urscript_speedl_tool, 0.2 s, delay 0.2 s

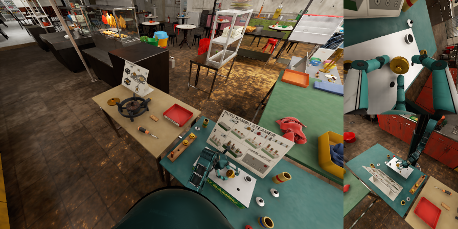R 340 721 220, 66 66 -36, -14 -37 -92, 58, tips 0 -38 152, 32 18 152, -32 19 152. Base. Camera 843, 0 72 69, 100 0 0

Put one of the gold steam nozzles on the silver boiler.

speedl(in_tool([0.035, 0.018, -0.071, 0.00, 0.00, 0.00]), a=5)
rq_move(154)
set_thumb([0.000, 0.000, 0.000])
set_index([0.000, 0.000, 0.000])
set_middle([0.000, 0.000, 0.000])
set_base([0.000, 0.000, 0.00])
